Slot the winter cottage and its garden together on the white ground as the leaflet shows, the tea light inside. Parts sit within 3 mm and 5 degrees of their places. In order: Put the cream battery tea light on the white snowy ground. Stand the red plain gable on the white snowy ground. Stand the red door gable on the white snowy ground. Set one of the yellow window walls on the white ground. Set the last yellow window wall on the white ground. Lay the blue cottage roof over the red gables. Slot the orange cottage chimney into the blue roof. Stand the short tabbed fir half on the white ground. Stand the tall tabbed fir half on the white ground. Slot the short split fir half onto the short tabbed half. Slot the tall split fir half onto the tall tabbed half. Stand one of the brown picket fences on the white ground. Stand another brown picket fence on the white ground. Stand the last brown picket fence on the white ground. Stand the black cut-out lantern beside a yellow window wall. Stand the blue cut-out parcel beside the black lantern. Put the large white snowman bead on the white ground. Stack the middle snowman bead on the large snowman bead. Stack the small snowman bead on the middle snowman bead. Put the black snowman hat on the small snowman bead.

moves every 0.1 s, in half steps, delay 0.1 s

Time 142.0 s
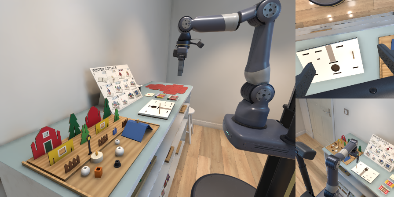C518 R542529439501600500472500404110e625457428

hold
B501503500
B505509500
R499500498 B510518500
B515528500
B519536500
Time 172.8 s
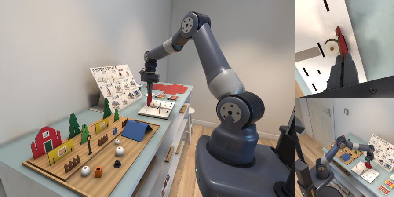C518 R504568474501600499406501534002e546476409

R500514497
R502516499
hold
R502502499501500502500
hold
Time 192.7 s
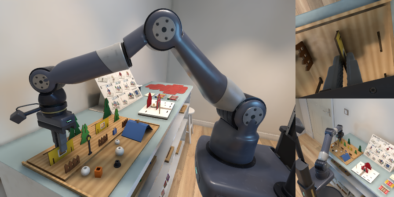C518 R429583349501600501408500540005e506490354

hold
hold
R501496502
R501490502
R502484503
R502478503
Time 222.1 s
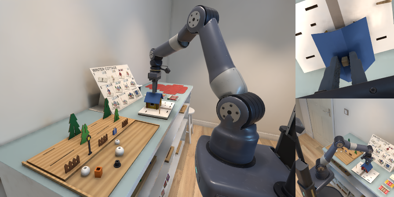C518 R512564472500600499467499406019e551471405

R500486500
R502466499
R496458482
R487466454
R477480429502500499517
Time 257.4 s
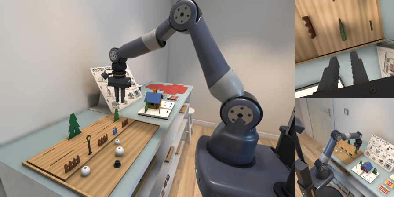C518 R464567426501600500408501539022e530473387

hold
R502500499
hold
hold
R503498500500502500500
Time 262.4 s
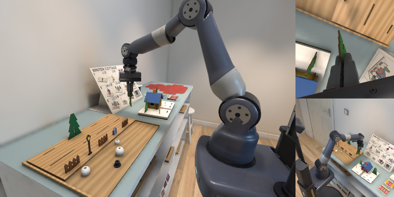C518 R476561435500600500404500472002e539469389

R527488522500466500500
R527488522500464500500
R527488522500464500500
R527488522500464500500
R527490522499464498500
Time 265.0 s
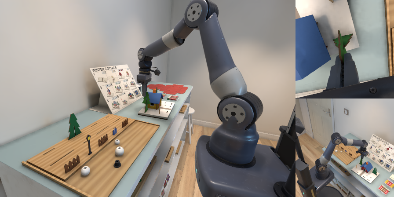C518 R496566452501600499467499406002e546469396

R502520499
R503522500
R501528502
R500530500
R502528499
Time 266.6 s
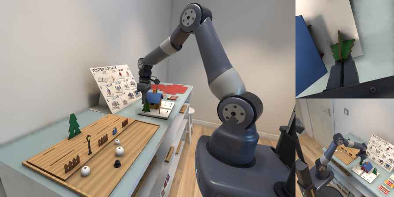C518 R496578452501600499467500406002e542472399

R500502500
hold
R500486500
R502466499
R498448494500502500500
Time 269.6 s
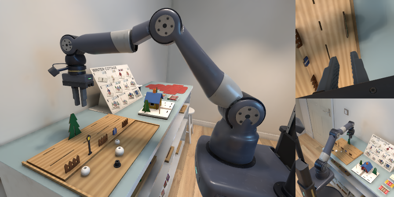C518 R429559388501600500405501532022e512484373

R484510482498514501500
hold
hold
hold
R501498502
R501502502
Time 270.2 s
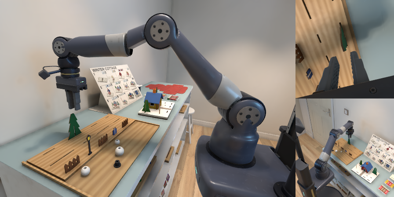C518 R426561384501600500408501540022e508488371

R501516502
R501532502
R500538500
R503536500
R503530500
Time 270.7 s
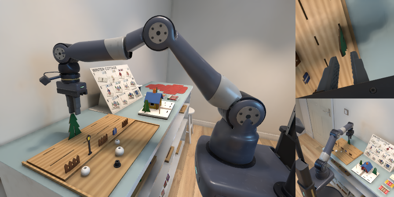C518 R426567384501600500408501540022e507490371

R503524500
R501516502
R501508502
hold
R503500500
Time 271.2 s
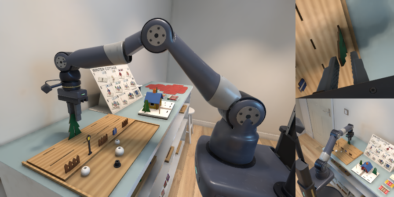C518 R426573384501600500408501540022e506491371

R503498500500500500478
hold
hold
hold
hold
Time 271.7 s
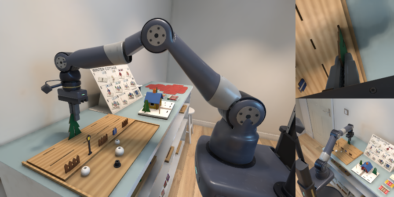C518 R426573384501600500408501540003e506491371

R501492502
R503484500
R503480500
R503480500
R500486500
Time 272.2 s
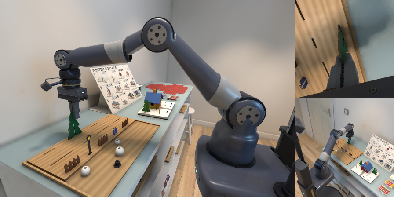C518 R426571384501600500408501540002e506490371

hold
R503500500
hold
R504496502
R506484508501498502500
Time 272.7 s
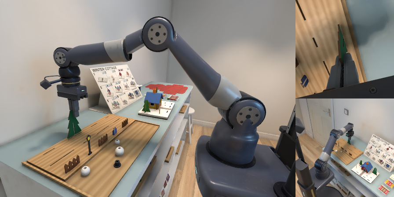C518 R426569384501600500408501540002e506490371

R512470516501494502500
R525464529500488500500
R535464544500484500500
R544464559500478500500
R551464569500472500500
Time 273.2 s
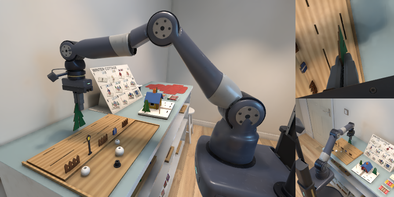C518 R430563390500600500405500532002e511485374

R558464577500468500500
R563464583500466500500
R565468583500468500500
R565470583502468499500
R565468586503466500500
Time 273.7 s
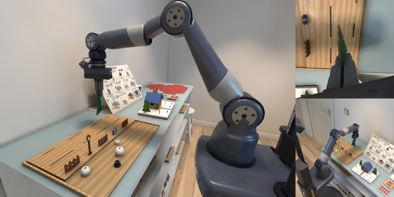C518 R444554409500600499400500506002e523476381

R565470586502464499500
R567472585502464499500
R564474585502466499500
R565474586500466500500
R566476588500466500500
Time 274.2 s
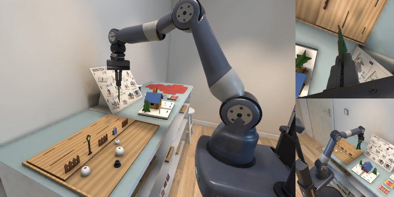C518 R464546434500600500405500470002e534472389

R566476588502466499500
R567478585502464499500
R567480585502464499500
R565482586502466499500
R565482586502464499500
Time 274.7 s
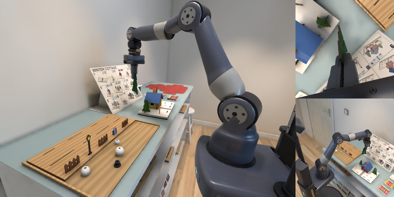C518 R482540458500600499419499441002e541472397

R565484586500464500500
R566486588500464500500
R568490587502464499500
R565494583502466499500
R562498579502468499500
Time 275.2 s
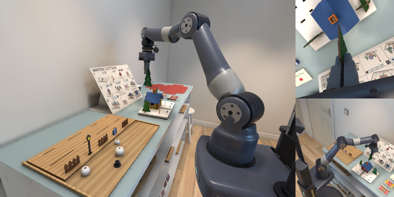C518 R500536481500600499444499417002e545477410

R551506569500472500500
R543512555500476500500
R531520539502484499500
R517522522502492499500
R508514507
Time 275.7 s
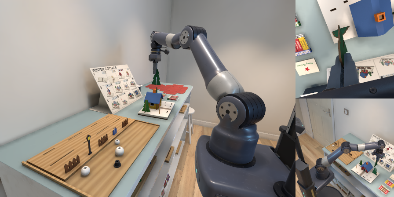C518 R513538498500600499465499407002e548486422

R503504500500498500500
hold
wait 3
R500498497
R499498496
hold
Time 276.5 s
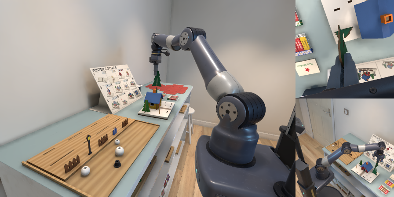C518 R514541500500600499467499406002e548487423

hold
R502498499
hold
R502502499
R503508498
R504512499
R503512500
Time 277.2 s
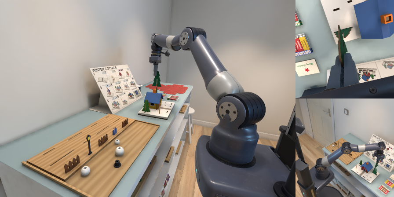C518 R514541500500600499467499406002e548487423

R502518499
R500528497
R500532497
R500534497
R502534499
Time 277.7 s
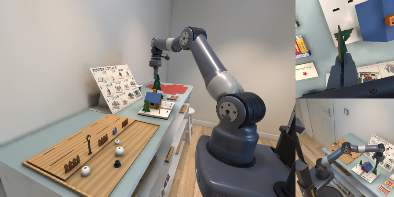C518 R514548500500600499467499406002e549486423

R500534500
R502530499
R500522497
R502520499
R502526499
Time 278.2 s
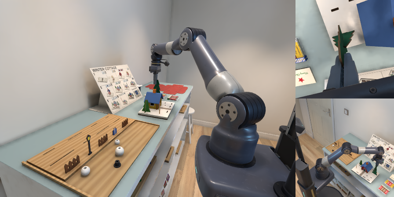C518 R514557500500600499467499406002e548487423

R502532499
R499530498
R500532497
R502532499
R502528499
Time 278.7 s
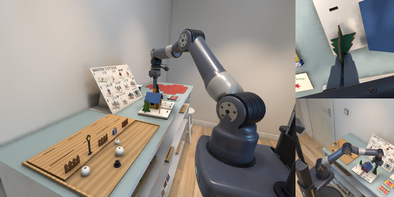C518 R514565499500600499467499406002e548489425

R502522499
R500512497
hold
hold
hold
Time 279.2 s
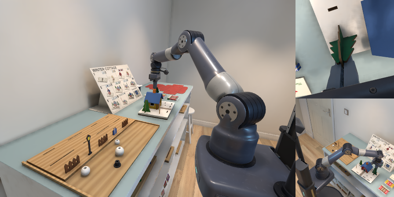C518 R514570499501600499467499405002e547490425

R502502499500500500511
hold
hold
hold
R500484497
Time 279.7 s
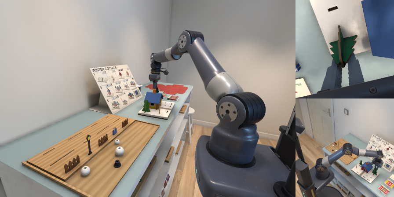C518 R514571500501600499467499405013e547490425

R500464497
R498446491500502500500
R494438482500506500500
R484446460501512502500
R470462427501520502500
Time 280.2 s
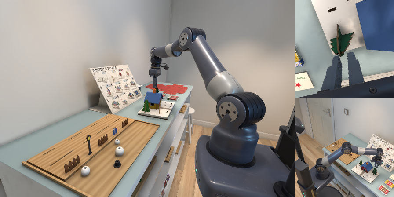C518 R513561498501600499465499406013e548486423

R460476404500526500509
R459486395500528500500
R460492397500528500500
R460494397498530501500
R457496396498530501500
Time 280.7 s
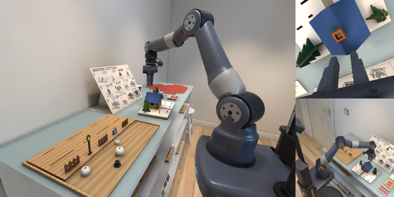C518 R503555474500600500445500417022e547473405

R457496396498528501500
R459498395498528501500
R459500395498530501500
R458500398498530501500
R458502398500530500500
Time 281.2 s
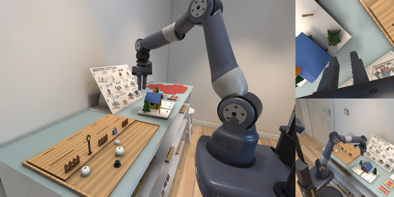C518 R491554446500600500424500436022e547466390

R460504397500530500500
R458504398498528501500
R457504396498528501500
R458506398498530501500
R459508395498530501500
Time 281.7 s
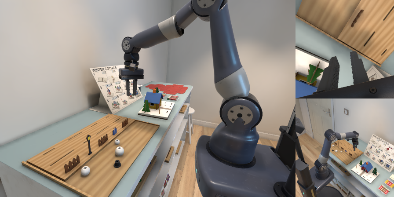C518 R478555418500600501409501459022e546463378

R458508398498528501500
R458510398498528501500
R459510400498530501500
R460512397498530501500
R458514398497530500500
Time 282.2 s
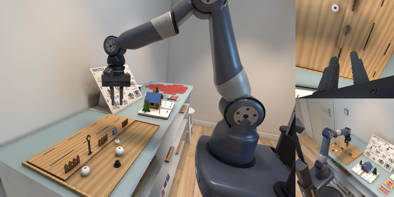C518 R467558393500600501401500483022e541464370

R458516398497530500500
R459516400498528501500
R461520401498528501500
R461524401498528501500
R461528401498528501500
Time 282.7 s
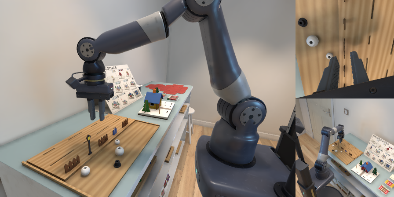C518 R454563362501600501401500513022e531468361

R463530407498528501500
R469536418500524500500
R474540434500518500500
R481538454498514501500
R490536475498508501500
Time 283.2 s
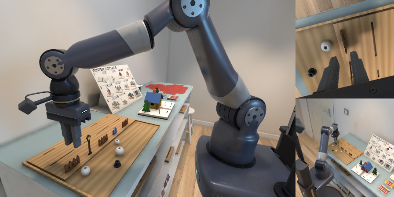C518 R444573339501600501407500536022e519477350

R497526490
R500510497
R503500500
hold
hold
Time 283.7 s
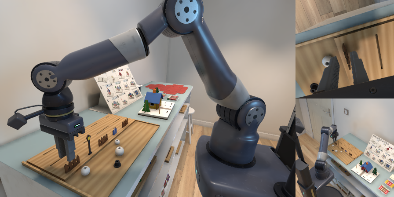C518 R442578335501600501408500539022e516480348

hold
hold
R502498506
hold
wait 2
R503512500
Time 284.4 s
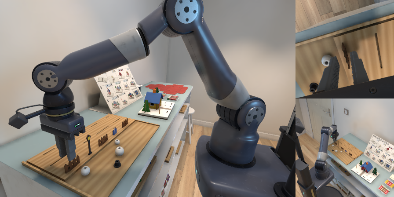C518 R442578335501600501408500539022e516480348

R503526500500502500500
R501530502
R501524502
R503518500
R503510500
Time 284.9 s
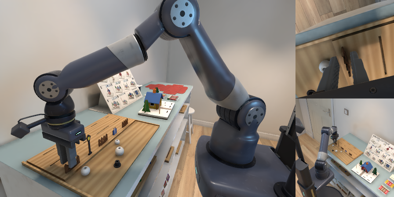C518 R442585335501600501408500540022e514482348

R501504502
R502500503
hold
R503496500500500500478
R501498502
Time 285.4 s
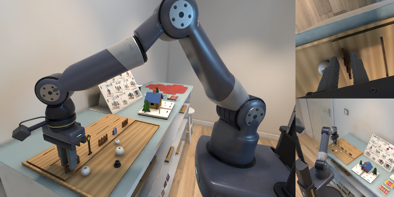C518 R443586335501600501408500540022e513483348

hold
hold
hold
hold
R503496500
R503490500
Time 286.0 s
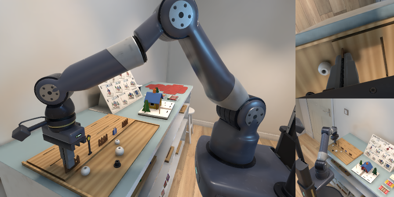C518 R442586335501600501408501540003e513483348

R503484500
R501480502
R501480502
hold
hold
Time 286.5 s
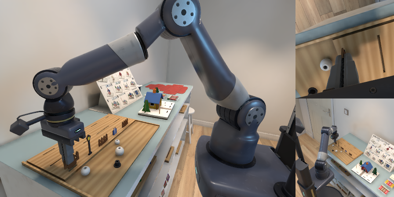C518 R442582335501600501408500540003e515482348

hold
R512484506
R524474511
R542472521498498501500
R558480528
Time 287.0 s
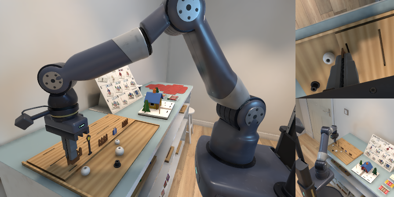C518 R445579336501600501408500540003e517479349

R572484537
R584486546
R592488552
R596490557500498500500
R597492562
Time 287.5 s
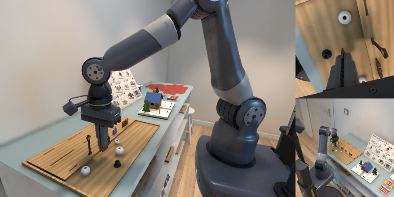C518 R465575346500600500408500539003e533467355

R593494564
R590496569
R587498572502498499500
R584498574
R582498578502498499500
